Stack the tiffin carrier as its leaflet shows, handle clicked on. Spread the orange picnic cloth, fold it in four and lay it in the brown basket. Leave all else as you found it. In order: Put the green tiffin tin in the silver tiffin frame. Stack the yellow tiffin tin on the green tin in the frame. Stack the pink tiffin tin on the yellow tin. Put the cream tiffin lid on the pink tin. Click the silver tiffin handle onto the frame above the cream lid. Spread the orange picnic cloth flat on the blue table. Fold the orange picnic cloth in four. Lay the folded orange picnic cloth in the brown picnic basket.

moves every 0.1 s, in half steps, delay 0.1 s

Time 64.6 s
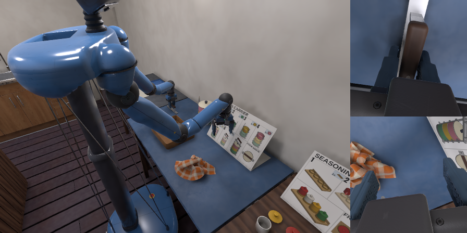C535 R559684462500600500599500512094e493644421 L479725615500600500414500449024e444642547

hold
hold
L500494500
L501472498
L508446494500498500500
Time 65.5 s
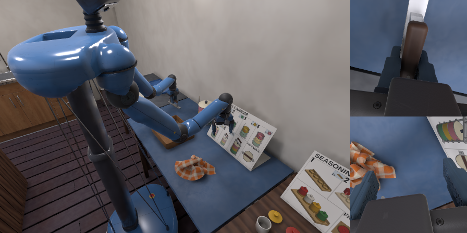C535 R559684462500600500599500512094e493644421 L488706609504600502423504436024e444647539

L568418459502466492500
L568418459502466492500
L568416459502466492500
L568416459500468492500
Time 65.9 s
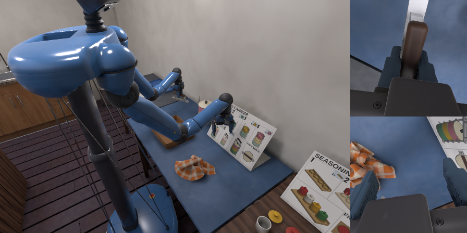C535 R559684462500600500599500512094e493644421 L503687600508599506442510419024e449647535

L565420460500468492500
L563424462502470492500
L555432468502474494500
L545444473501478496500
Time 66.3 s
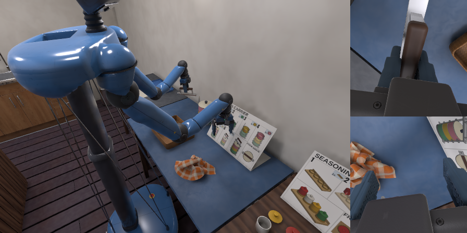C535 R559684462500600500599500512094e493644421 L515673592512599509461513409024e455645534

L533456478501482496500
L523468484501488496500
L512482493501494498500
hold
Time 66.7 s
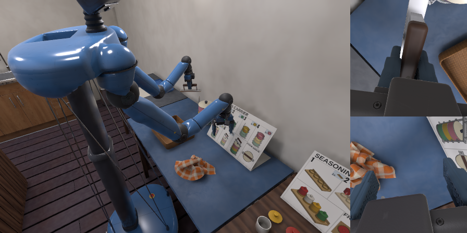C535 R559684462500600500599500512094e493644421 L522664588513599512473515405024e461642534

hold
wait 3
L499500498
hold
hold
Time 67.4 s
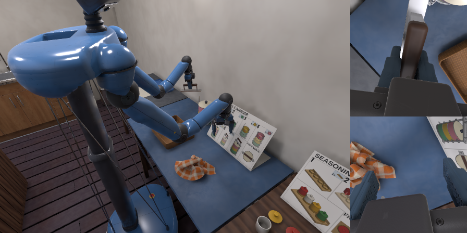C535 R559684462500600500599500512094e493644421 L522664588513599511473514405024e461642534

hold
L527498477499518502500
L558500450498536506500
L577504435497546510500
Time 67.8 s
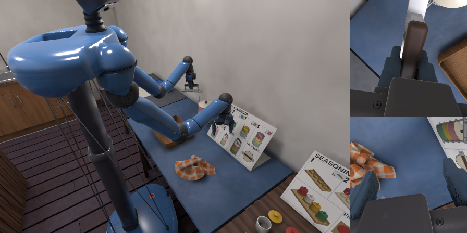C535 R559683462500600500599500512094e493644421 L526664584513599510463514408024e462642533

L584504430494550513500
L581504434494548515500
L570504443494542513500
L552508457495534509500
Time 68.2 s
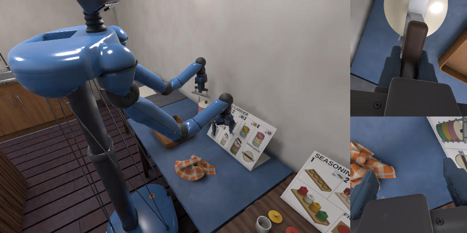C535 R560684462500600500599500512094e493644421 L545666567503600502429503430024e477632529

L536512469496526505500
L519518483498514501500
L507520491
L501512498500500500500
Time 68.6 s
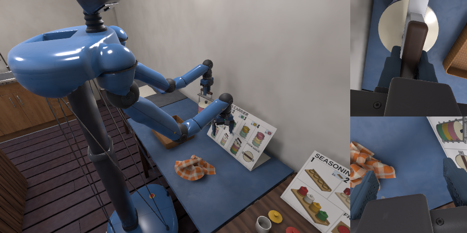C535 R559684462500600500599500512094e493644421 L550670563500600500421500439024e481629528

hold
hold
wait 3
L498502499
L498506499
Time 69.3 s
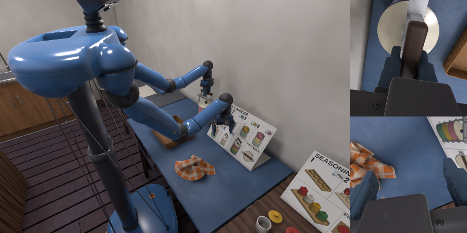C535 R559684462500600500599500512094e493644421 L550671563500600500421500439024e480630528

L498506499
L501506498
L501508498
L498508499
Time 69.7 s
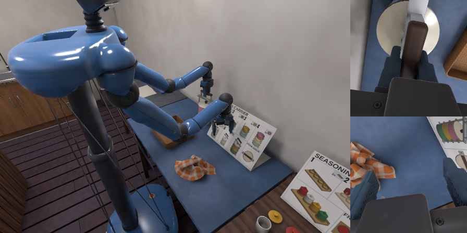C535 R559684462500600500599500512094e493644421 L550673563500600500421500439024e480630527

L498508499
L500506500
hold
hold
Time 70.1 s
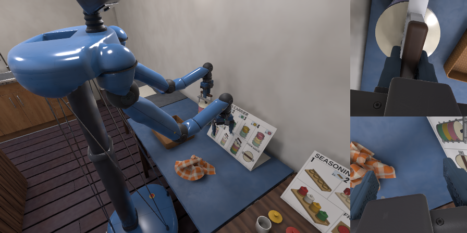C535 R559684462500600500599500512094e493644421 L550674563500600500421500439024e480630527

L498498499
hold
L498500499
L500508500
L500516500
L500518500
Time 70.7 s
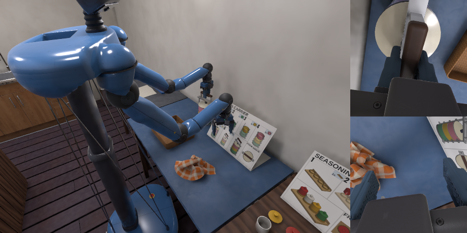C535 R559684462500600500599500512094e493644421 L550675563500600500421500439024e480630527

L498524499
L498530499
L498534499
L498534499
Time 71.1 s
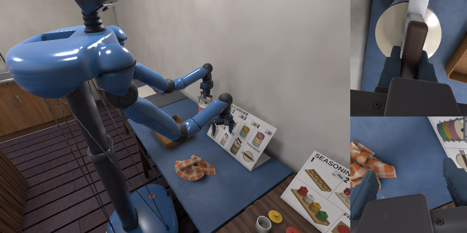C535 R559683462500600500599500512094e493644421 L550675563501600501421501439024e480630527

hold
L498526499
L498516499
L498508499
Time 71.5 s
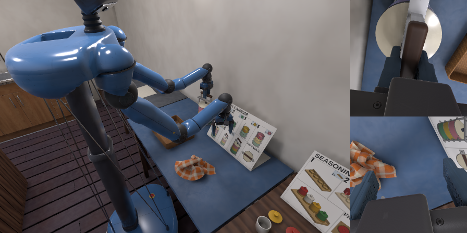C535 R559683461500600500599500512094e493644421 L550675563501600501421502439024e480630527

L498500499
L498494499
L498490499
hold
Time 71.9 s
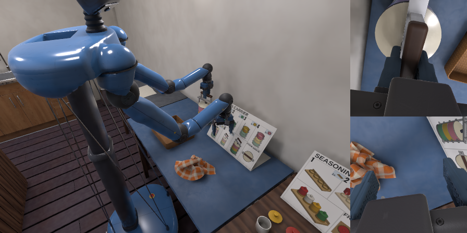C535 R560684462500600500599500512094e493644421 L550675563501600500421501439024e479631527

hold
hold
R477498477501490496500 L499494498500500500540
R457496454503480490500 L499498498500500500540
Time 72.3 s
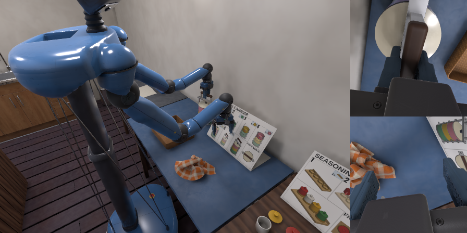C535 R559683462500600500599500513094e493644421 L550675563500600500421500439024e480631527

R442496440504474487500 L499500498500500500540
R436496434504472485500 L499500498500500500540
R439496437504472487500 L498500499500500500540
R446498443503474488500 L500496500500500500538
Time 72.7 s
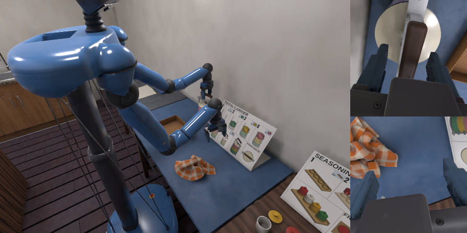C535 R546683449511599504594488532094e479655411 L550675563500600500421500439063e480630527

R453498453502478492500 L500472500
R461498462500482494500 L500446500
R471498469499486496500 L497444497501500496500
R479500477501492498500 L492458491505502491500
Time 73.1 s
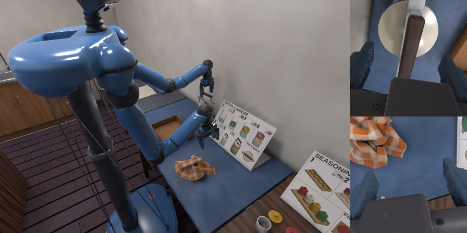C535 R536682439516598508586482547094e465660402 L550667563501600500421501439094e481629528

R489500488500496500500 L477484479509502484500
L459504461510502480500
L441518446508504479500
L428524432505506481500
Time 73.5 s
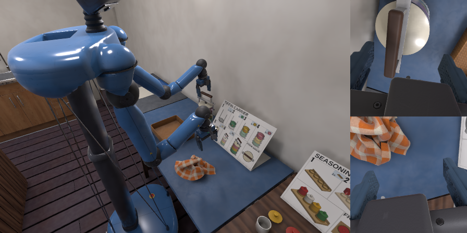C535 R534682437516598508585482549094e461661400 L544664556514599506421515441094e473639523

L419526425504506487500
L418526425503506490500
L419528425500506494500
L419528425499506498500
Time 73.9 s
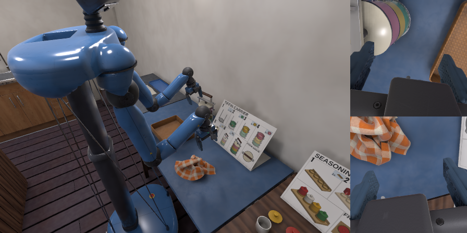C535 R534682437516598508585482549094e461661400 L526670540525596508421526445094e451655511

L418528425498504499500
L418528425498504501500
L417528426497506503500
L418528429496506507500
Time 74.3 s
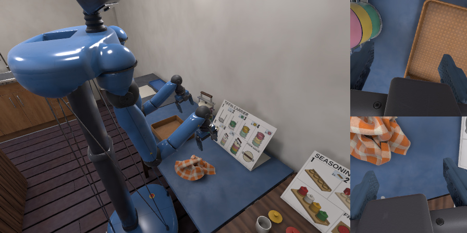C535 R534682437516598508585482549094e461661400 L505676522526596506418525448094e425662498

L429524436495504509500
L441520446495504509500
L456516458
L468512472499502502500
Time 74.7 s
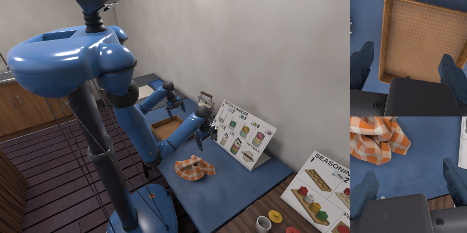C535 R534682437516598508585482549094e461661400 L492681511521598503416520450094e413662495

L484506485
hold
L500500500
hold
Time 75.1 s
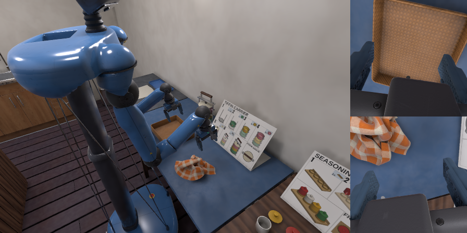C535 R534682437516598508585482549094e461661400 L489682508521598504415520450094e407661494

hold
hold
hold
R499500498
hold
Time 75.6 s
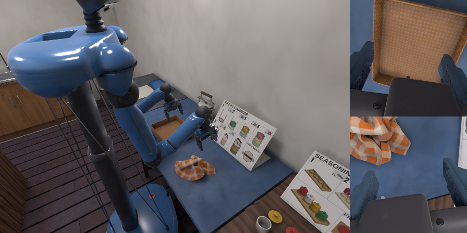C535 R534682437516598508585482549094e461661400 L489682509521598503415520450094e407661494

R501500498
hold
hold
B499498500
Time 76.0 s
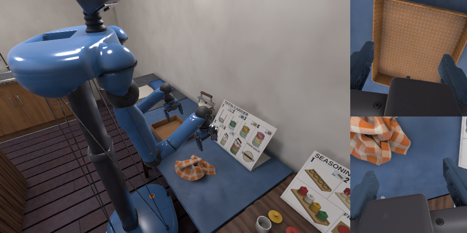C535 R534682437516598508585482549094e461661399 L489682509521598503415520450094e407661494

B495492500
B491483500
B486475500
B482469500
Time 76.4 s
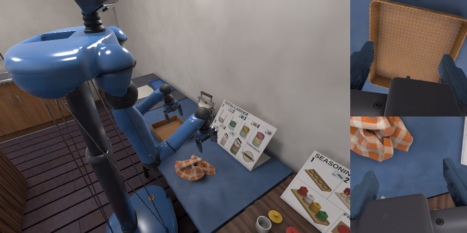C535 R533682430516598508585482549094e459661392 L488682502521598503415519450094e405661487

B480465500
L497498495 B479462500
B478462500
B479464500
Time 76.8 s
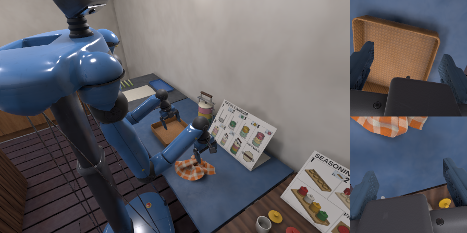C535 R528682410516598509585482549094e455661374 L483682482521598504415520450094e401661468

B481467500
B484473500
B488480500
B494488500
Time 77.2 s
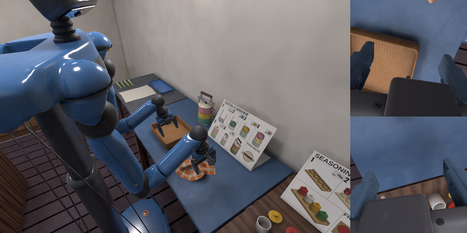C535 R524682396516598509585481549094e451661360 L479681468521598504415520451094e397661455

hold
hold
hold
hold
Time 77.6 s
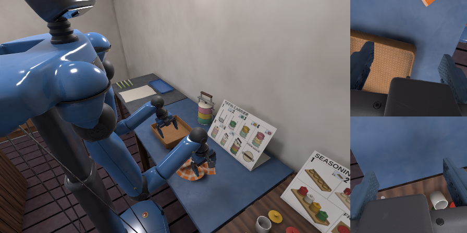C535 R524682396516598508585482549094e451661358 L479682468521598503415520450094e397661453

hold
hold
hold
hold
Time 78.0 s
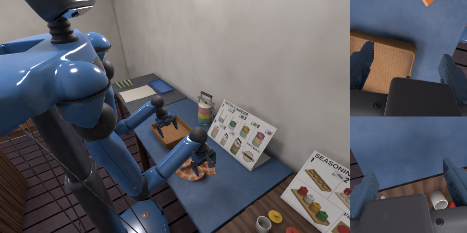C535 R524682395516598508585482549094e451661359 L479682467521598503415520450094e397661454

hold
hold
R510524522499510504460 L510532488497480503460
R521552543498520506460 L518564474493460509460
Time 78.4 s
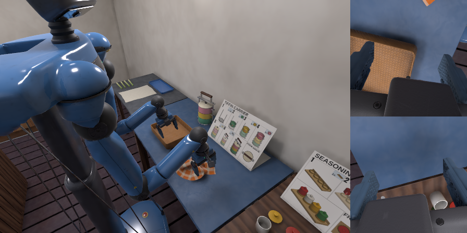C535 R524683397516598508586482548094e451661359 L479683468520598503417519448094e397661454

R530566556498526508460 L524584467493450510460
R534574564499528510500 L529594465493444510500
R536576571499530510500 L529598463490440512460
R534576570498530508460 L529596465490442512461
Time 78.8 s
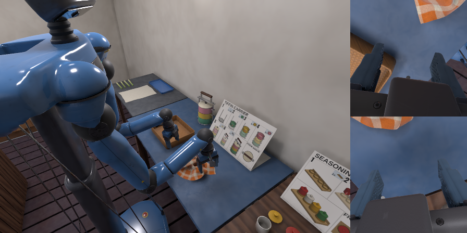C535 R531698409510599504595490530073e458659364 L485702460510599505443509419061e400662455

R533574568498530508464 L524586467491448510500
R531572565500528508500 L519574470493454509500
R529566560500526508500 L515562477495468505500
R525558551500524506500 L510552486496482501500
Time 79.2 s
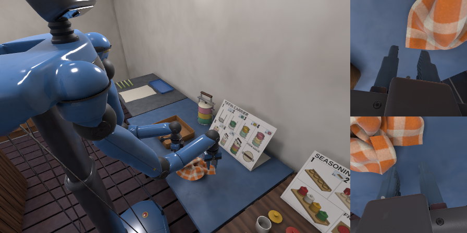C535 R539715424503600500600497509030e471653375 L490721453501600501477501403030e409662455

R517550536501516504500 L504546495498490501500
R510544524499510502500 L501542498
R505542512 L501534498
R503540505 L500524500
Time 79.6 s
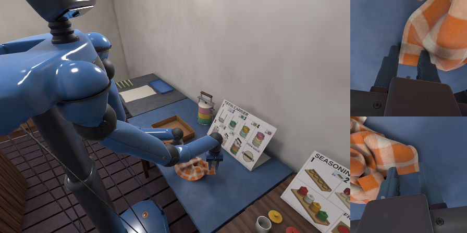C535 R542728431500600499600500498030e482643386 L491732452499600500483500401030e412662455

R501534502 L498512499
R500524500
R500514500
hold
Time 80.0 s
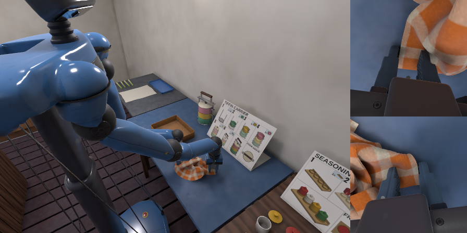C535 R542733431500600500600500498030e485640388 L491733452500600500483500401029e412662455

hold
hold
R499504498500500500490 L498504499500500500471
R499504496500500500490 L498506501
R499504496500500500490
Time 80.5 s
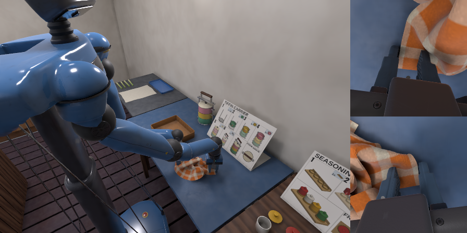C535 R542733431500600500600500498030e485640388 L491733452500600499483500401029e412662455

hold
R501504498498500499490
R502504499498500499490 L498506501
R501504498500500500490
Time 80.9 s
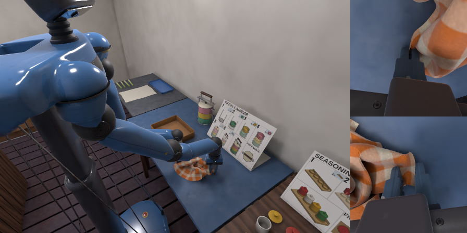C535 R542733431500600500600500498020e485640388 L491733452500600499483499401002e412662455

R501504498500500500490
R501504498498500499494
R501504498498500499495
R501504498500500500495
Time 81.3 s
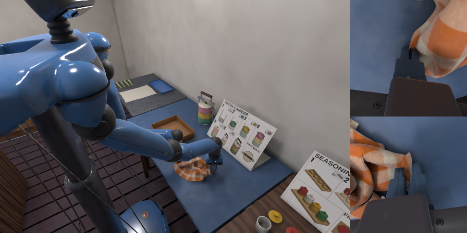C535 R542733431500600500600500498011e485640387 L491733452500600499483500401002e412662455

hold
hold
hold
hold
R502482501 L498482501
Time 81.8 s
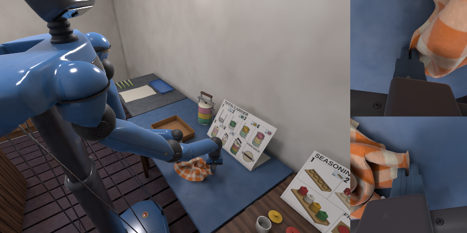C535 R542733431500600501600500498003e485640387 L491733452500600499483500401002e412662455

R502454501 L499456502
R504426499501500498500 L505428505502500499500
R509410498 L506410510
R521408500504500495500 L512408524505498495500
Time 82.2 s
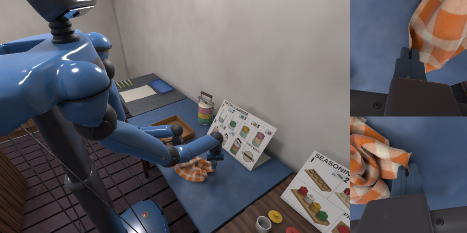C535 R544719431501600501600499498003e480645383 L491719453501600500483501401002e411662455

R537416500509502492500 L523416542509496492500
R552430498512502489500 L533430559512496489500
R565442498513500485500 L538444571515494485500
R570446497515500484500 L541448576515494484500
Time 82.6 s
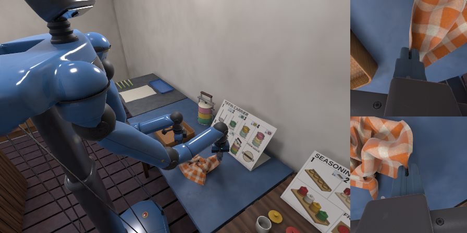C535 R552704431508599508600492496003e481645382 L497704463508599507486508401002e413662456

R568444496515502485500 L539444576515494485500
R564442495512502487500 L537442573514494487500
R564440495512502489500 L538440571512496487500
R564440495512500489500 L536440571510496486500
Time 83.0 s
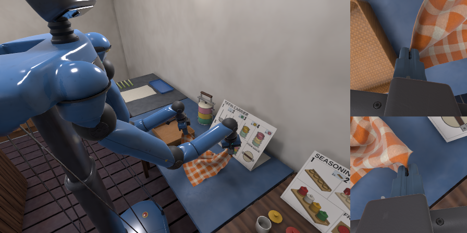C535 R569690429520596518598481494003e488641380 L507690481520596518492520402002e421661458

R563440497510500488500 L536442571510496488500
R563442497509502490500 L538442571509496490500
R563442497509502490500 L536442571509496490500
R554448499507500491500 L532448563509496492500
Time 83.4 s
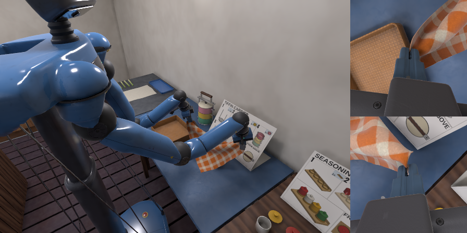C535 R583677428528593525596473491003e496635380 L516677497528593524497526404002e431659462

R546456499506500493500 L527458551506498493500
R534468497505500495500 L518468538504498495500
R521478498503500497500 L511478526503498497500
R511488499 L507488512
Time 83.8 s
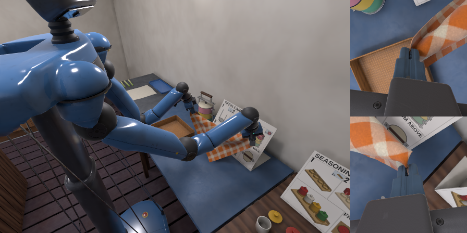C535 R591670428531591528595471491003e500631380 L520670506531591527500529404002e437657466

L501496502502500499500
hold
hold
L500498500
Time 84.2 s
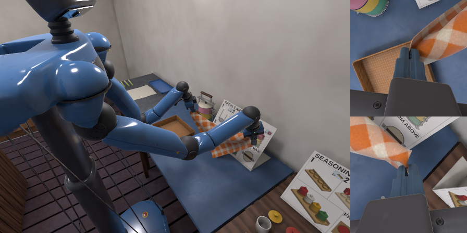C535 R592669428531591528595470491003e501630380 L521669507531591529500530405002e438657466

hold
L500500500
R493510494 L493510494
R484526483499500502500 L484526483498500501500
